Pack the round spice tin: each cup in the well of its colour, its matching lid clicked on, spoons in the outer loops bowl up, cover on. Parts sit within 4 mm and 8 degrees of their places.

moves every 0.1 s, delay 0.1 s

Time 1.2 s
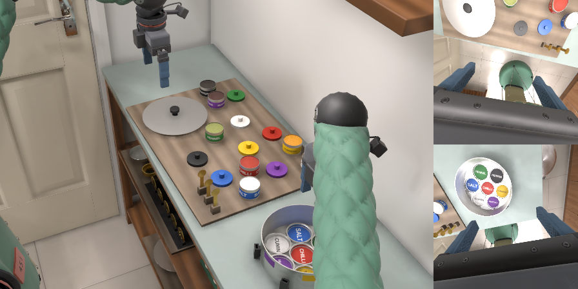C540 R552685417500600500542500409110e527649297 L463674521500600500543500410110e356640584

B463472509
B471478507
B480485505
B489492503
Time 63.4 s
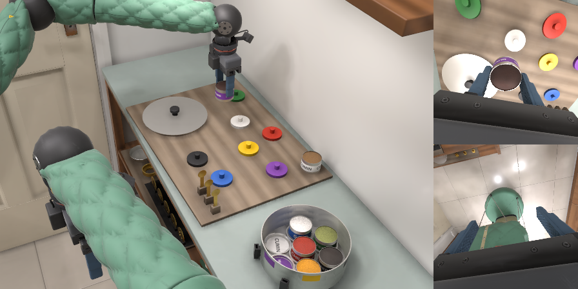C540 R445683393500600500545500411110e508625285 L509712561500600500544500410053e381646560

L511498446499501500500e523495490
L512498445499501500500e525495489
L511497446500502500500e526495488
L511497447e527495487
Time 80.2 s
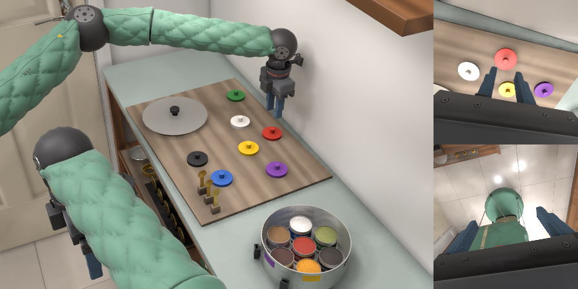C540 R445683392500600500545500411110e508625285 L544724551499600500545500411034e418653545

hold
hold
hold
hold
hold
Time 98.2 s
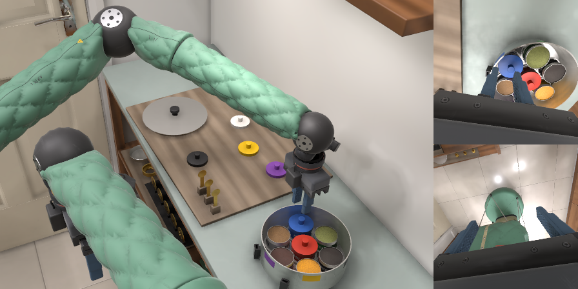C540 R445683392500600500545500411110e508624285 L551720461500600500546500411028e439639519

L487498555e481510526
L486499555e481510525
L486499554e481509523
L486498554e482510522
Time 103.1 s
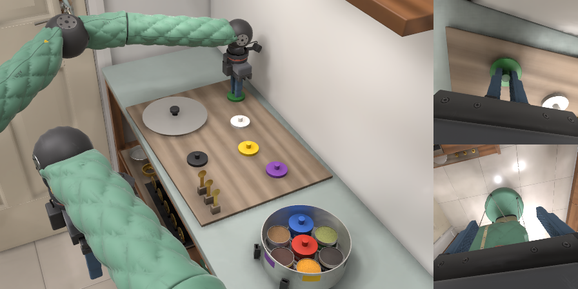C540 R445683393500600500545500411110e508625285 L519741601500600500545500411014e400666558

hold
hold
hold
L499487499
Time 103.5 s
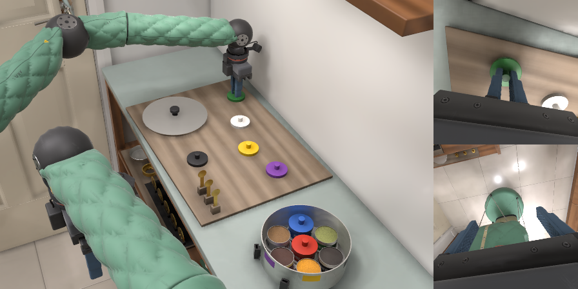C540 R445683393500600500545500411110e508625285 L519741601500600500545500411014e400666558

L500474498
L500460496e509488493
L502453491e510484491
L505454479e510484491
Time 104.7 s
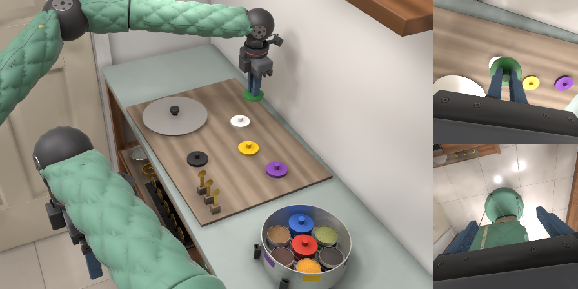C540 R445683393500600500545500411110e508625285 L531715563500600501545500411014e404649552

L515498447e524499486
L516498448e525498484
L515498448e527498483
L515498447e527499482
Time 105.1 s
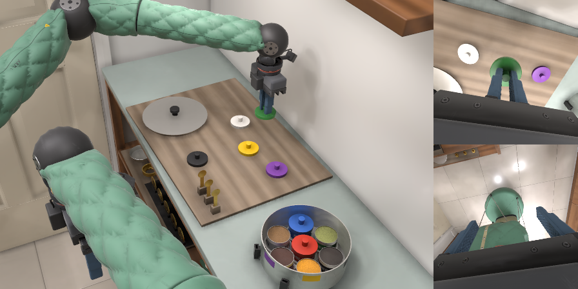C540 R445683392500600500545500411110e508625285 L538715540500600501545500411014e410646547

L515499447e528501481
L515498449e528501480
L515498449e529501479
L515498447e530501477
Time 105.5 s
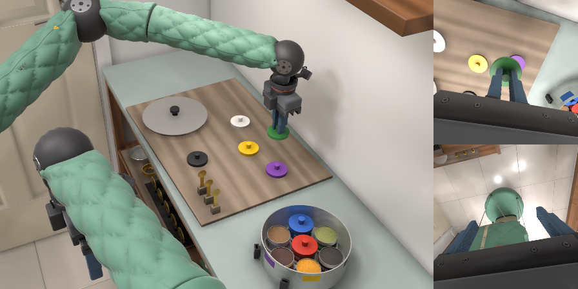C540 R445683392500600500545500411110e508625285 L545715517500600500545500411014e419643540

L514499449e529502477
L514499448e530503475
L514498450e530503474
L515498449e530504472
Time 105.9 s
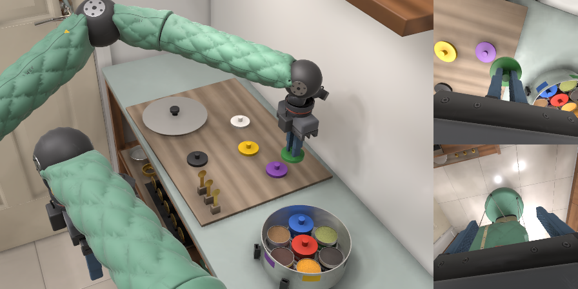C540 R445683392500600500545500411110e508624285 L552715495500600501545501411014e430641530

L515498449e530504470
L515499448e530505468
L514498449e529506468
L514498449e529507467
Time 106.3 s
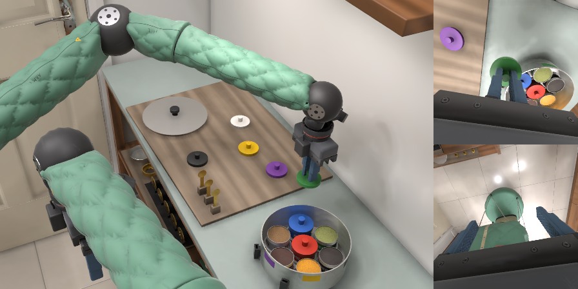C540 R445683392500600500545500411110e508625285 L559715472500600501545501411014e440640518

L514499451e528508466
L513503453e527509466
L511507461
L506512475
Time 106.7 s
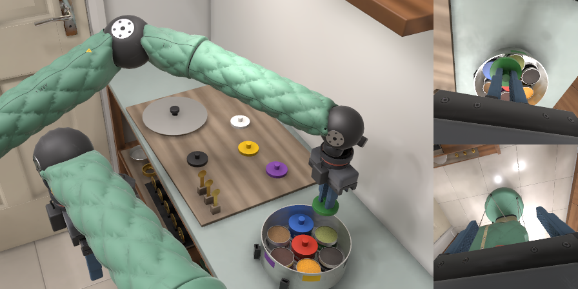C540 R445683392500600500545500411110e508624285 L566717449500600501545501411014e452641502

L502515490
L499509499
hold
hold
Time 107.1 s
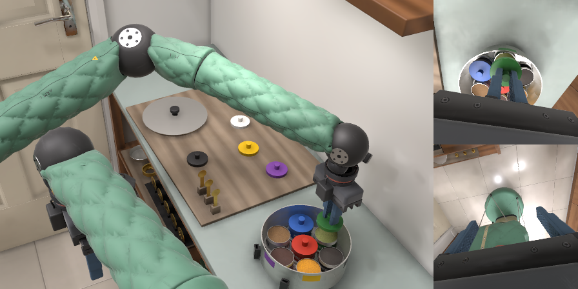C540 R445683392500600500545500411110e508624285 L567722447500600500545500411014e454644501

hold
L499498500
hold
L498499502
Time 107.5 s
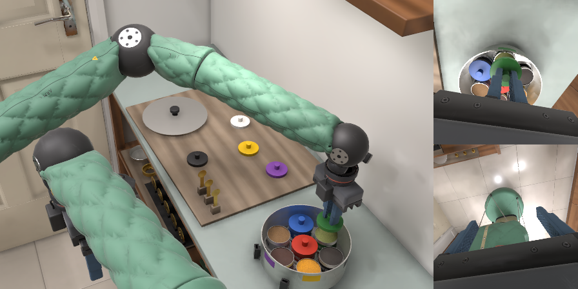C540 R445683392500600500545500411110e508624285 L567721446500600500545500411014e454644501

L498499503
hold
hold
hold
L498509500
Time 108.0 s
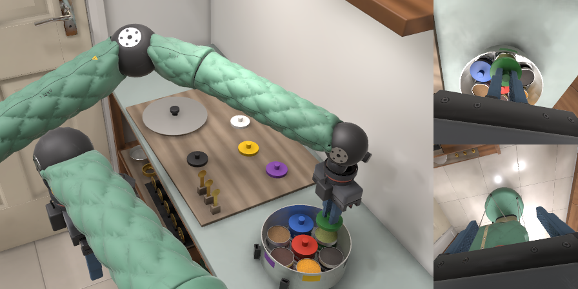C540 R445683392500600500545500411110e508624285 L567722447500600500545500411014e454644502

L498519500e508514496
L499521501
L499516500
L498512500
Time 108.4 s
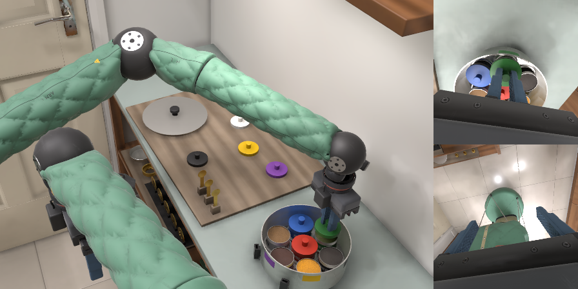C540 R445683392500600500545500411110e508624285 L567728447500600500545500411014e455647502

L498508500
L498508500
L499510500
L499510501
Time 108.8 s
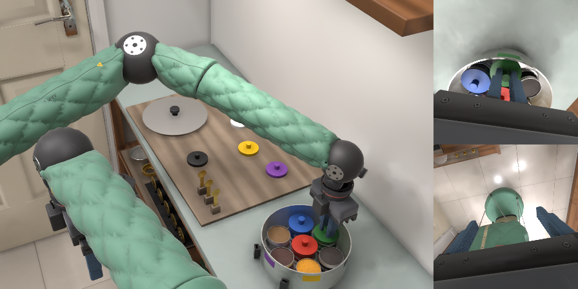C540 R445683392500600500545500411110e508624285 L567734447500600500545500411014e456649502

L499513501e507512495
L499514501
hold
hold
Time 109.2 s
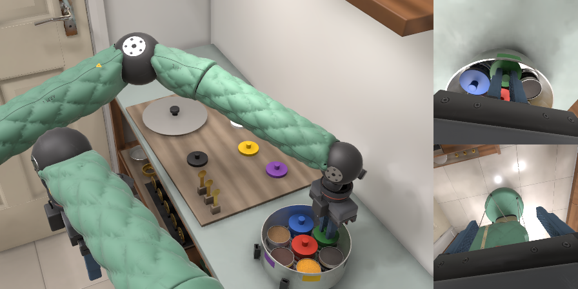C540 R445683392500600500545500411110e508625285 L567734447501600500545500411014e456650502

L499507501
L499501501500500500514
L498499501
hold
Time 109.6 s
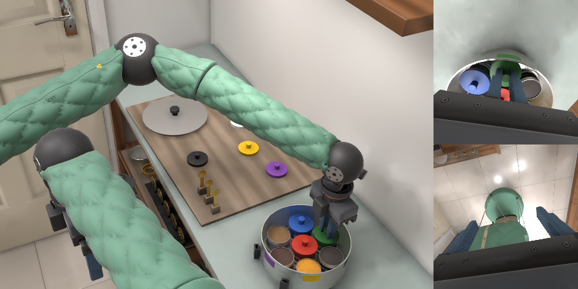C540 R446684392500600500545500411110e508625285 L567734447500600500545500411015e456650502

hold
L498497500
L498488500
L497476501e502495495
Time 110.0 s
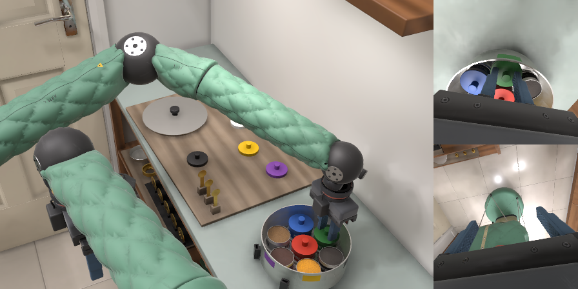C540 R445683392500600500545500411110e508624285 L567734447500600500545500411028e456649502

L493464506e496488500
L486461512e490487508
L474471524e482488521
L465486534500500500506e474492532
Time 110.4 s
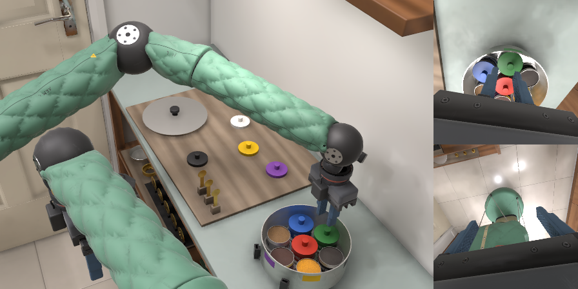C540 R445683392500600500545500411110e508624285 L564721449500600501545500411028e452642505

L461496538e472496535
L461499537e471499534
L461498537e470500533
L460499539e468502534
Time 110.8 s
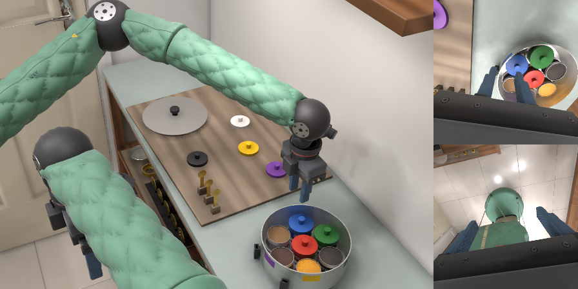C540 R445683392500600500545500411110e508624285 L549718464501600500545500411034e437637520

L460498538e467501532
L460498538e466502530
L461499538e466504528
L461499538e464505528
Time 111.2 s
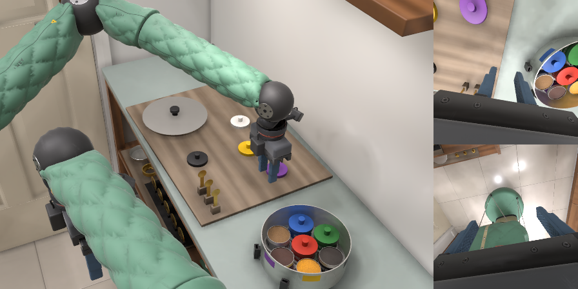C540 R445683392500600500545500411110e508625285 L532718481501600500545500411034e420635535

L460499538e463506527
L461498537e463507525
L461498538e462508523
L460499538e461509522
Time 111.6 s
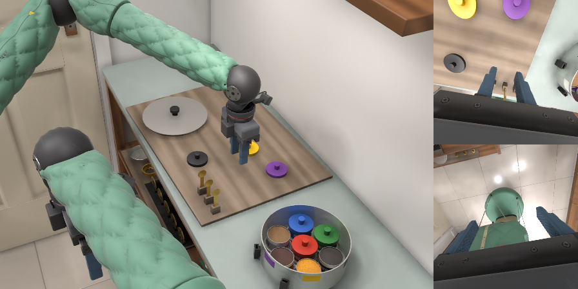C540 R445683392500600500545500411110e508625285 L515718497501600500545500411034e401636548

L461499536e462510520
L461499537e461511519
L465505533e466513516
L471510527e474514513
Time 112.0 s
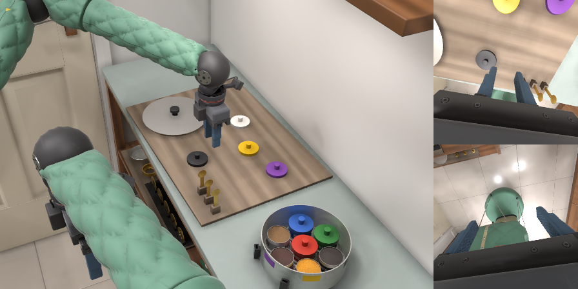C540 R445683392500600500545500411110e508625285 L498718514501600500545500411034e381639557

L482515516e488513508
L493516506e501511504
L498510500e506506501
hold
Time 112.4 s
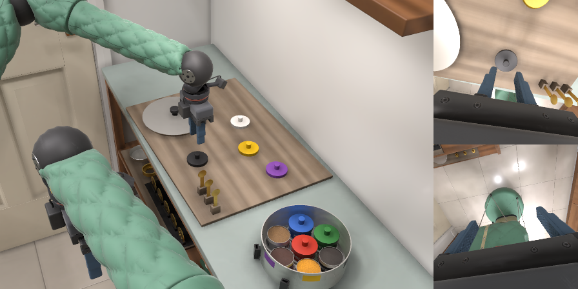C540 R445683393500600500545500411110e508625285 L489725522500600500545500411034e372644562

L499498499
hold
hold
hold
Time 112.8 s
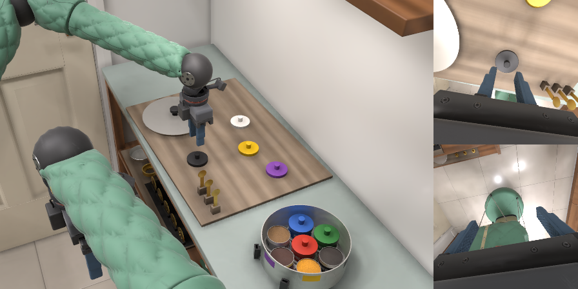C540 R445683393500600500545500411110e508625285 L489725522500600500545500411034e371644562

L501499497
hold
L500498497
hold
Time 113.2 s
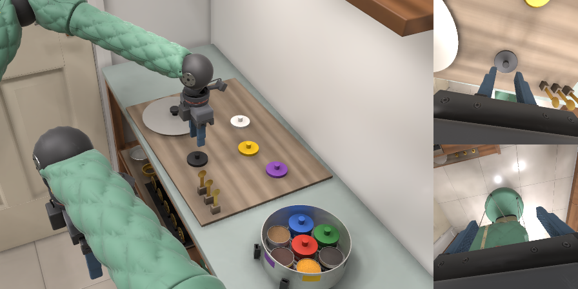C540 R445683393500600500545500411110e508625285 L490726522500600500545500411034e372644562

hold
hold
L499510499
L499521499
L499526499e511510501
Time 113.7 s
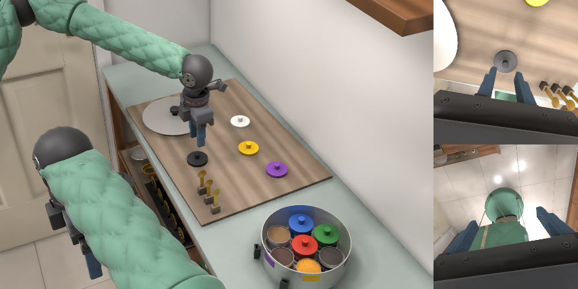C540 R445683392500600500545500411110e508625285 L489727522500600500545500411034e372645562

L499525499e512509500
L499520499e511509500
L499515499
L500507499
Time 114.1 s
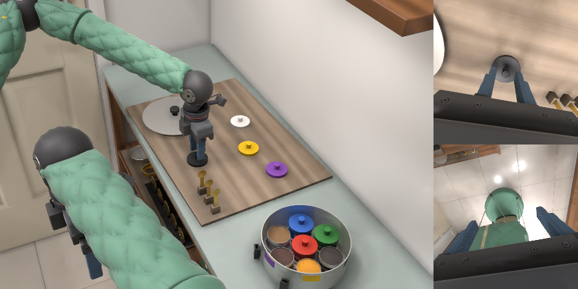C540 R445683393500600500545500411110e508625285 L489738522500600500545500411034e374649563

hold
hold
L499498499500500500466
hold
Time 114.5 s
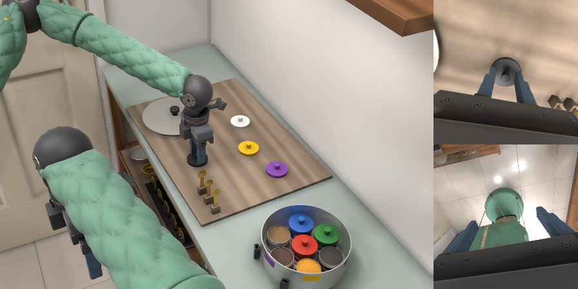C540 R445683393500600500545500411110e508625285 L489741522500600500545500411034e375650563

hold
hold
hold
hold
L500486499
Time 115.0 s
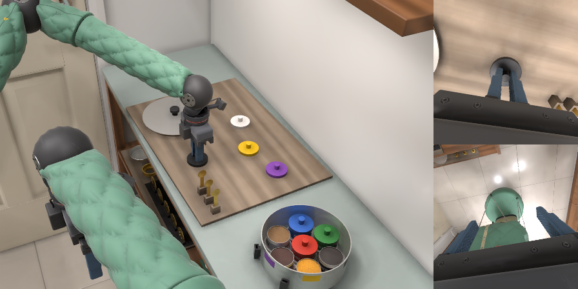C540 R445683393500600500545500411110e508625285 L489741522500600500545500411014e375650563

L500473499
L501460496e501486495
L505453491e506481492
L514455481e519481488
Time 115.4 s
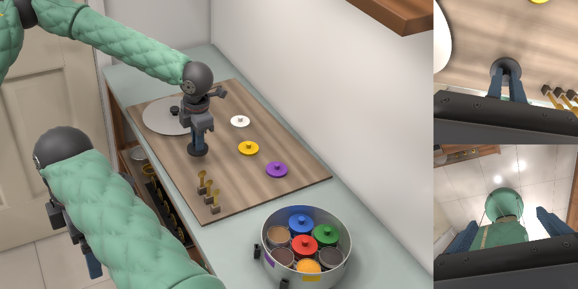C540 R445683393500600500545500411110e508625285 L490728521500600500545500411014e373646562

L523464471e532482484
L531478463e543485480
L535490458e550490478
L536497456e551494477
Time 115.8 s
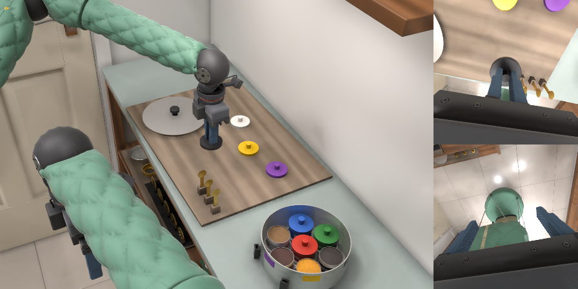C540 R445683392500600500545500411110e508625285 L501716508500600500545500411014e383638556

L535498456e551496475
L535498457e550498474
L535498457e549499472
L535498457e548501470
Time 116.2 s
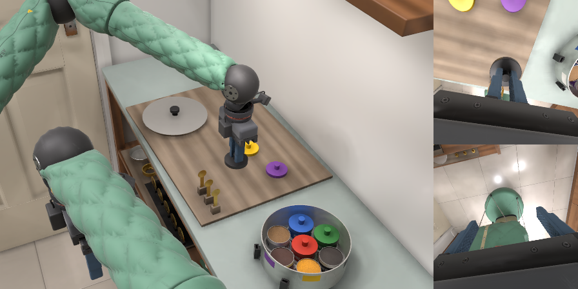C540 R445683392500600500545500411110e508625285 L517715490500600500545501411014e403634545

L535499457e548503468
L535499458e546505468
L535498458e545506466
L534499458e544507464
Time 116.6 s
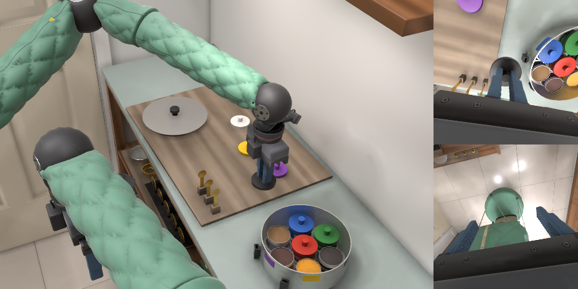C540 R445683392500600500545500411110e508625285 L533715471500600500545501411014e422633532

L534499458e543509463
L535498458e542511461
L534498458e540512459
L534499459e538514458
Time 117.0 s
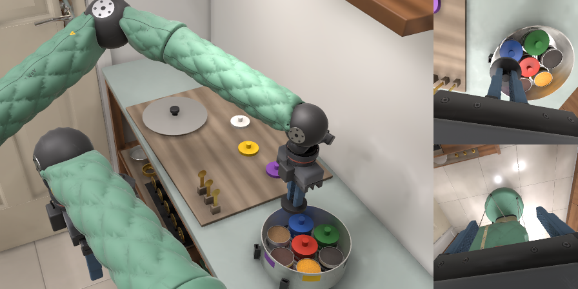C540 R445683392500600500545500411110e508624285 L549715452499600500545501411014e439634516

L533499460e537516457
L531502462e534518458
L528506466e532520460
L517511480e522519474
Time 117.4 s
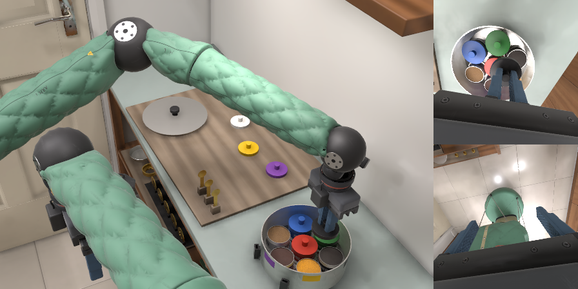C540 R445683392500600500545500411110e508624285 L564716435500600500545501411014e453639498

L506515491e514518488
L500510499e508513495
hold
hold
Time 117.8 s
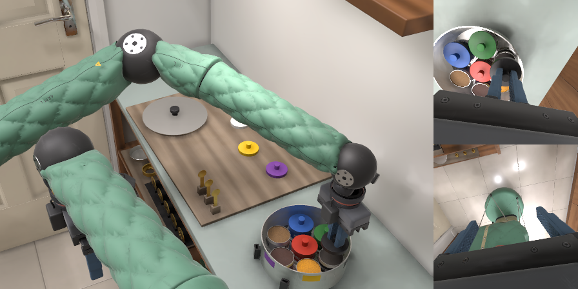C540 R445683392500600500545500411110e508624286 L567722431500600500545500411014e458642492

hold
hold
hold
L498498502
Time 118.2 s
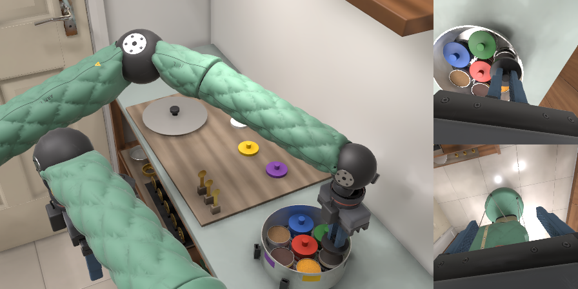C540 R445683392500600500545500411110e508624285 L567722430500600500545500411014e458642492

L497498503
hold
hold
hold
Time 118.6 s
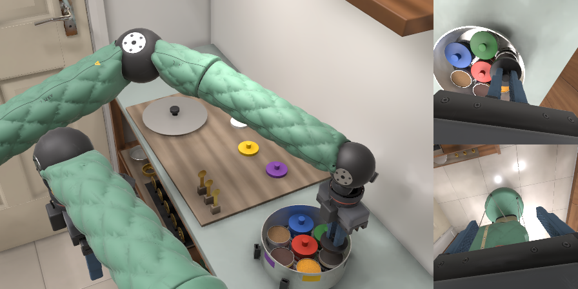C540 R445683392500600500545500411110e508624285 L567721431500600500545500411014e458642493

L499509500
L499520500
L499522501
L499518501
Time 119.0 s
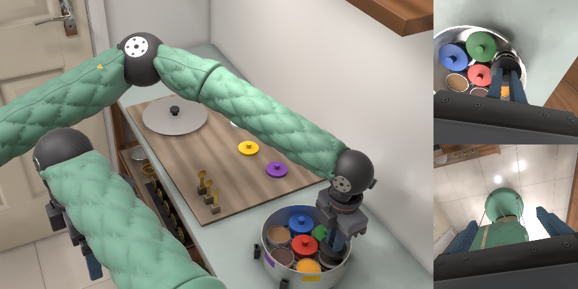C540 R445683392500600500545500411110e508624285 L567727431500600500545500411014e459645493

L499512500e507512495
L498508500e506510495
L498507500e506512496
L498511500e507514496
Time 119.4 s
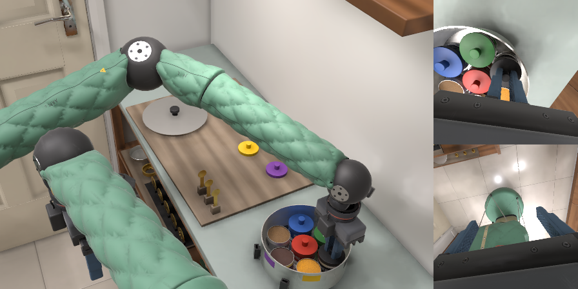C540 R445683392500600500545500411110e508624285 L567733431500600500545500411014e460648493

L499511500e507514496
L499514501e507514496
L499515501
hold
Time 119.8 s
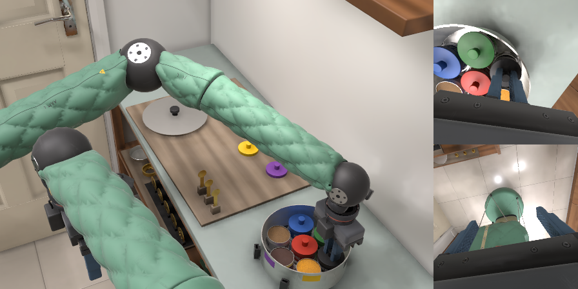C540 R445683392500600500545500411110e508624285 L567734431501600500545500411014e460649493

hold
L499507501
L499501501500500501514
L499500501
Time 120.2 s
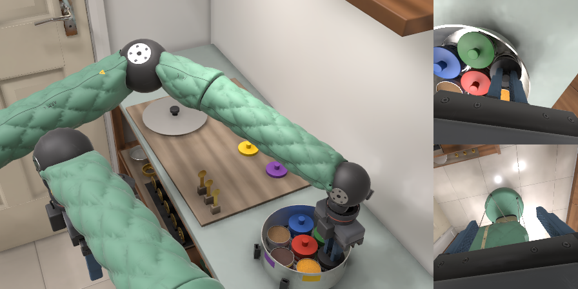C540 R445684392500600500545500411110e509625285 L567734431500600500545500411014e461649493

hold
hold
L498498500
L498489500
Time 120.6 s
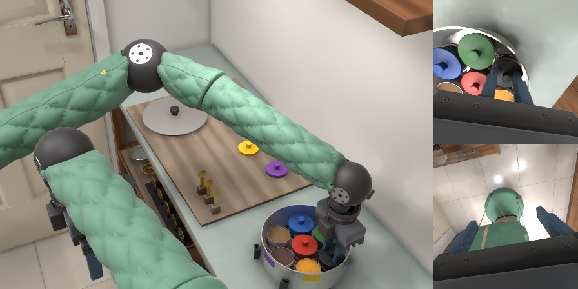C540 R445683392500600500545500411110e508624285 L567734431500600500545500411028e460649493

L497476501
L494465509e495489502
L490463520e490486509
L485474534e486493521
